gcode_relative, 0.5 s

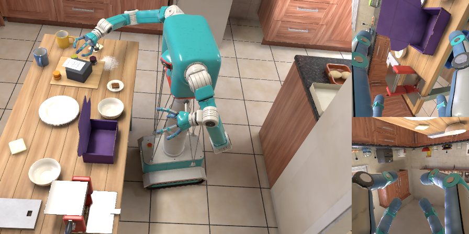R 597 -95 1141, 69 68 -24, -33 59 74, 47, tips 0 -33 122, 28 0 121, 0 28 121, -28 0 121. L 232 508 1205, 83 -29 -47, -47 -82 -33, 126, tips 0 73 123, 73 0 123, 0 -73 123, -73 0 123. Base. Camera 469 1388 2329, -20 -62 -76, -98 19 11

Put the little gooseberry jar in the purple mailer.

T1 G91 G1 X25.2 Y-27.6 Z-3.2 A-16.1 B-24.3 C6.8 S59.3
